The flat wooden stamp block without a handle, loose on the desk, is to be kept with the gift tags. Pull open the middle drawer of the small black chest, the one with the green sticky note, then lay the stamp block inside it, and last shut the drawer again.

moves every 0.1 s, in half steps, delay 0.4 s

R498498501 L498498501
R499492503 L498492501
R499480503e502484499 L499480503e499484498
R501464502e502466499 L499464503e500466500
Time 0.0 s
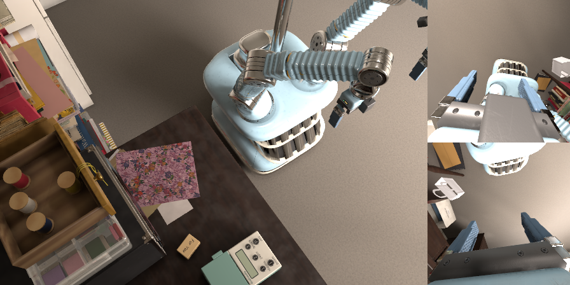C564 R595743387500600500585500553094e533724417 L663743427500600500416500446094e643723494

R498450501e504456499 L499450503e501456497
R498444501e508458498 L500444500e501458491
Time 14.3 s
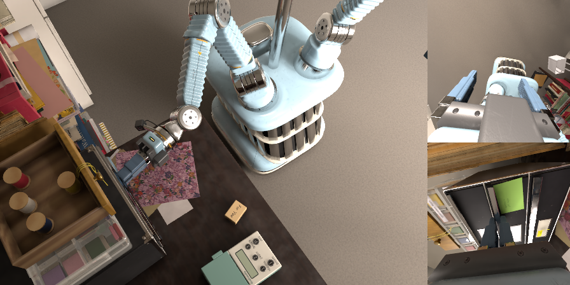C564 R439722333432500427500600500010e496700451 L663719427500600500416500446094e643699493

R578496557
R568496550
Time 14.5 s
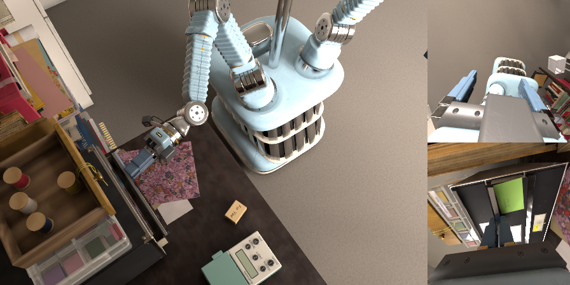C564 R444722336432500427500600500010e496700456 L663719427500600500416500446094e643699493

R555496542
R539496530
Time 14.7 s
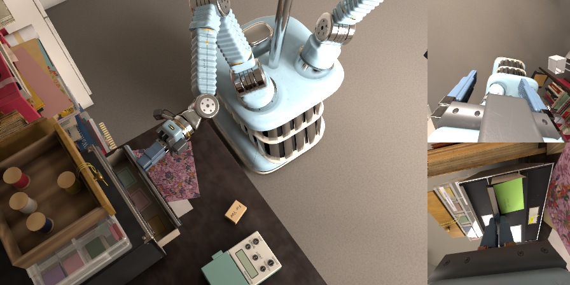C564 R452722342432500427500600500010e496701462 L663719427500600500416500446094e643699493

R525496521
R514496512
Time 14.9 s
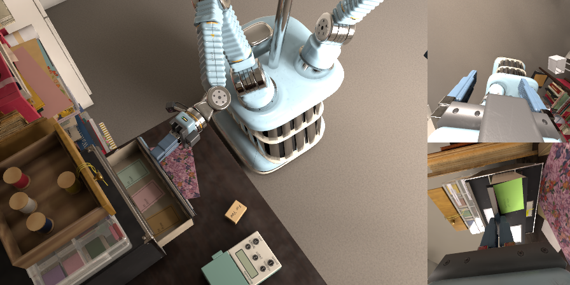C564 R460722348431500427500600500010e497702468 L663719427500600500416500446094e643699493

R507496508500498500520
R504496505
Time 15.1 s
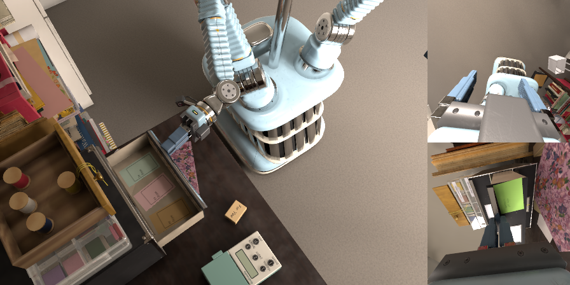C564 R466722352432500427500600500010e497703472 L663719427500600500416500446094e643699493

hold
hold
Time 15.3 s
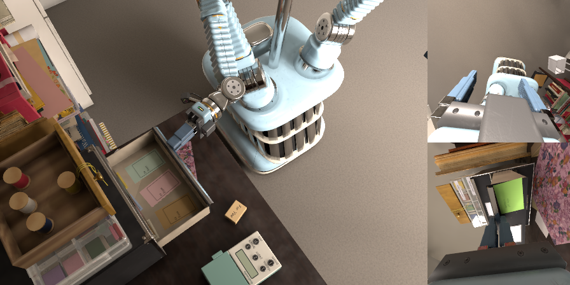C564 R469722354432500427500600500010e497704474 L663719427500600500416500446094e643699493

hold
hold
